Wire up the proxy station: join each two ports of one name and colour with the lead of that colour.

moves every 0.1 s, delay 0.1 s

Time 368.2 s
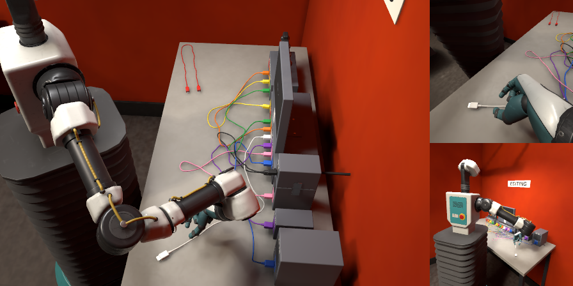C547 R482753400450580466465517592014t515526624i515567625m506544574r490540566l479539560e448688365

R487502486510488503500
R489502489507492502500
R491504492504496501500
R492506495
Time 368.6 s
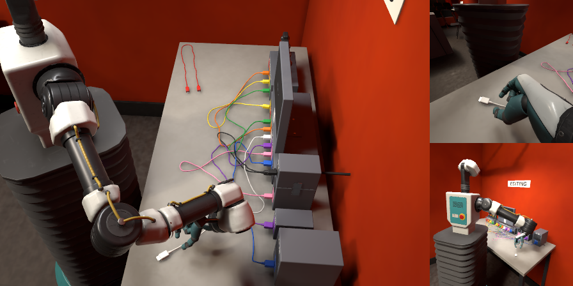C547 R476754394453583469448502586014t515526624i515567625m506544574r490540566l479539560e447684363

R495504498
hold
hold
hold
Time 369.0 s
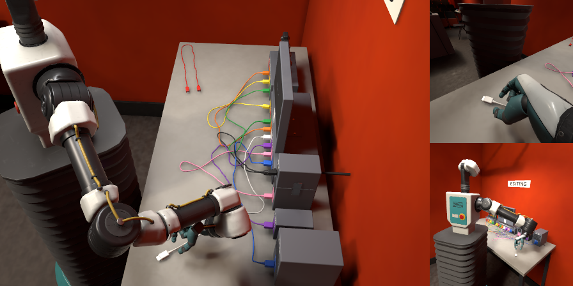C547 R474757392453583470447501585014t515526624i515567625m506544574r490540566l479539560e446683362

R491504500t500497500i500503500
R482510499
R477515498
R479517498
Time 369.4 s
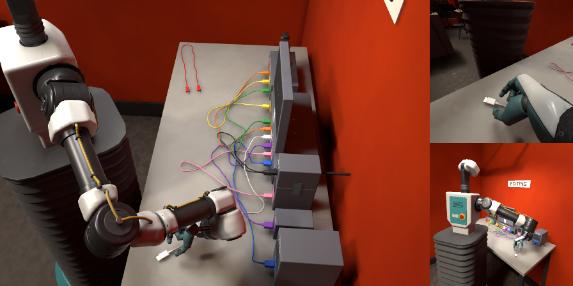C547 R470760392453583470447501585018t515524624i515570625m506544575r490540566l479539560e446682361

R486516499
R493512500
R497506500
hold
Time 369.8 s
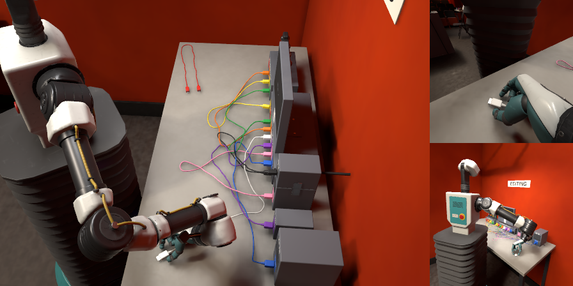C547 R465766391453583470447501585018t515524624i515570625m506544575r490540566l479539560e442684360

R500498501500499500500
R500498501
hold
Rt500506500i500496500
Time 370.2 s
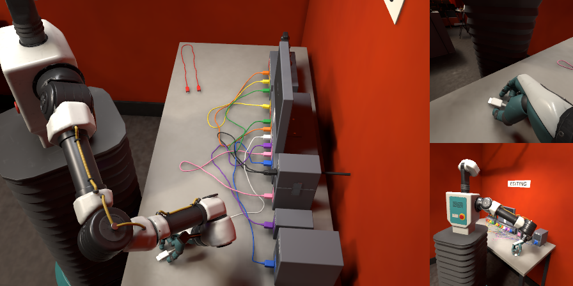C547 R465766391453583470447500585018t515523624i515570625m506544575r490540566l479539560e441686361

R500500501
Rt500505500i500496500
Rt500504500i500496500
Rt499504500i500496500
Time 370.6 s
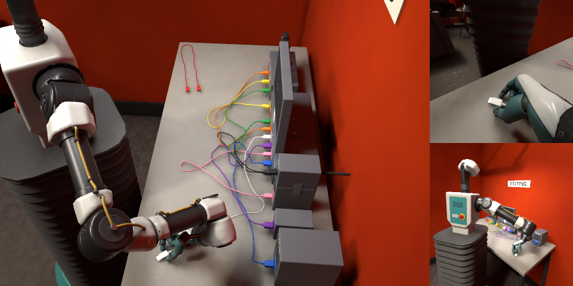C547 R465766391453583470447501585011t516529624i515566625m506544574r490540566l479539560e441686361

Rt499504500i500496500
Rt499505500i500496500
Rt499506500i500495500
R500496503t499505498i500496499
R502490506500501500500t500511496i502490497m500500497r500500498l500501498
